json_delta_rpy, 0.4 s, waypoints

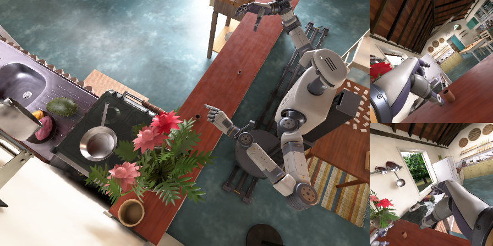R 503 -74 346, 13 94 -33, 92 1 39, 96, tips 15 -12 123, 21 106 124, 4 106 125, -13 107 122, -28 104 102. L 440 366 124, 76 -13 -64, -62 18 -77, 72, tips 15 12 123, 15 -106 124, 6 -44 74, -10 -40 67, -21 -39 59. Base. Camera 293 857 1133, 21 -35 -91, -85 -52 0

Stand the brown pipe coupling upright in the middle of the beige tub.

{"right": {"position": {"x": -0.1, "y": -0.1, "z": 0.0}}, "left": {"position": {"x": 0.4, "y": 2.4, "z": -14.2}, "rotation": {"roll": -5.7, "pitch": 3.4, "yaw": 2.4}, "thumb": {"thumb_x": -0.1, "thumb_y": -0.3, "thumb_z": 0.1}, "index": {"index_x": 0.2, "index_y": -0.1, "index_z": 0.4}, "middle": {"middle_x": 0.0, "middle_y": 0.0, "middle_z": -0.1}, "ring": {"ring_x": -0.1, "ring_y": -0.2, "ring_z": -0.1}, "little": {"little_x": 0.2, "little_y": 0.0, "little_z": -0.1}}}
